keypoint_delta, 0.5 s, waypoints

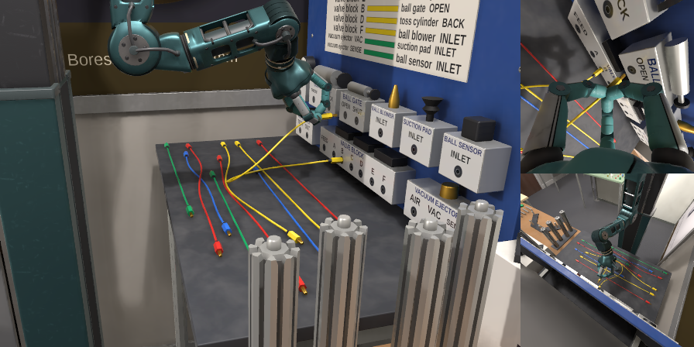R 131 226 1007, 61 77 20, 64 -32 -70, 0, tips 0 -9 138, 5 3 135, -9 5 138. Base. Camera 375, 0 34 94, 100 -1 0

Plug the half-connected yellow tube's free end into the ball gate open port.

R522500507495505494500502487t500516488i486492487m518489483
